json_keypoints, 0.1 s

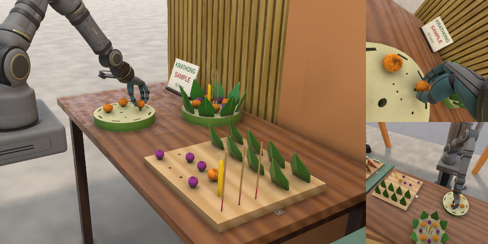R 521 182 47, 10 -10 -99, 94 35 5, 26, tips 12 19 104, 18 58 106, 3 59 105. Base. Camera -55 -1094 507, 48 80 -36, 86 -51 0
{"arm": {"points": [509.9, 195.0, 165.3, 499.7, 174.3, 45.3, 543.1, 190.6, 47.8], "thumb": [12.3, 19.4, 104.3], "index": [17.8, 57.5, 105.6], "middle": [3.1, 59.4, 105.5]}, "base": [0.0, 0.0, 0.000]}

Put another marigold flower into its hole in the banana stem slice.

{"arm": {"points": [510.4, 195.1, 157.8, 507.1, 177.0, 38.2, 536.5, 188.1, 39.8], "thumb": [12.2, 23.9, 103.8], "index": [17.7, 54.7, 105.1], "middle": [3.2, 58.0, 104.8]}}
